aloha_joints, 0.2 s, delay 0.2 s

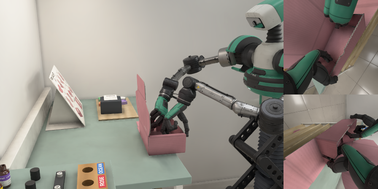R joints 72 49 -83 102 58 -41 -48, 569 -118 902, 67 -19 -72, 1 97 -24, 0, tips 16 43 123, 24 57 125, 6 55 124, -10 43 56, -22 42 51. L joints 60 27 -61 99 38 -93 27, 505 79 918, -15 33 -93, -89 37 27, 57, tips 15 -12 124, 24 -82 125, 6 -84 125, -10 -40 66, -21 -39 59. Torso joints 286. Base. Camera 897 1092 1377, -22 -94 -25, -97 23 -1
[1.047, 0.478, -1.062, 1.730, 0.671, -1.625, 0.478, 0.59, 0.015, -0.012, 0.124, 0.024, -0.082, 0.125, 0.006, -0.084, 0.125, -0.010, -0.040, 0.066, -0.021, -0.039, 0.059, 1.259, 0.857, -1.457, 1.780, 1.016, -0.711, -0.839, 0.00, 0.016, 0.043, 0.123, 0.024, 0.057, 0.125, 0.006, 0.055, 0.124, -0.010, 0.043, 0.056, -0.022, 0.042, 0.051, 0.286, 0.000, 0.000, 0.000]

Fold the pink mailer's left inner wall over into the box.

[1.001, 0.583, -1.042, 1.854, 0.690, -1.523, 0.388, 0.61, 0.015, -0.011, 0.124, 0.024, -0.083, 0.125, 0.006, -0.086, 0.126, -0.010, -0.040, 0.066, -0.021, -0.039, 0.059, 1.259, 0.852, -1.459, 1.774, 1.016, -0.715, -0.840, 0.00, 0.017, 0.062, 0.114, 0.021, 0.046, 0.121, 0.006, 0.052, 0.123, -0.010, 0.042, 0.056, -0.021, 0.042, 0.051, 0.285, 0.000, 0.000, 0.000]
